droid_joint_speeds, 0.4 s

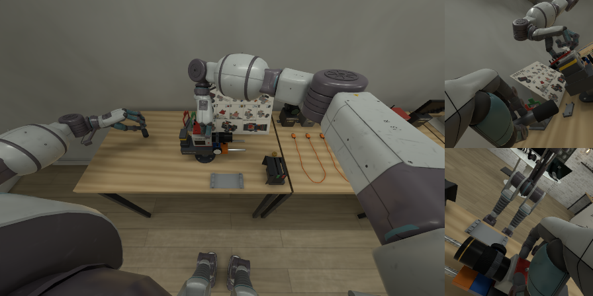R joints 88 6 -94 74 114 -98 -117, 561 145 195, 3 3 -100, -99 -11 -3, 16, tips 24 33 134, 27 83 135, 9 56 79. L joints 10 71 -18 82 159 -52 -103, 590 515 155, 40 -50 -77, -47 61 -64, 14, tips 22 -40 153, 34 -73 155, 9 -74 154. Torso joints 567. Base. Head 8 54. Camera 102 11 717, 58 8 -81, 14 -99 0

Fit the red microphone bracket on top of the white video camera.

[0.01, -0.01, -0.03, -0.01, 0.02, 0.01, -0.01, 0.99, 0.000, 0.000, 0.000, 0.000, 0.000, 0.000, 0.000, 0.000, 0.000, 0.01, -0.01, -0.01, -0.01, -0.01, -0.01, 0.01, 1.00, 0.000, 0.000, 0.000, 0.000, 0.000, 0.000, 0.000, 0.000, 0.000, 0.002, 0.000, 0.000, 0.000, 0.00, 0.00]
